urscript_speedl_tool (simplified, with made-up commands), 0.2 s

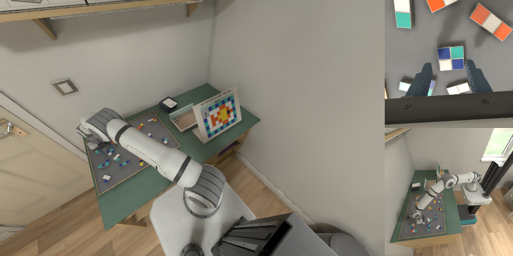R -579 776 435, 0 100 -1, 68 0 73, 51. Base. Head -36 51. Camera 827, 0 78 63, 100 0 0

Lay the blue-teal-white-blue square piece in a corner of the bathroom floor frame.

speedl(in_tool([0.000, 0.007, 0.032, 0.00, 0.00, 0.00]), a=5)
rq_move(137)
set_base([0.000, 0.000, 0.00])
set_head([0.00, 0.00])
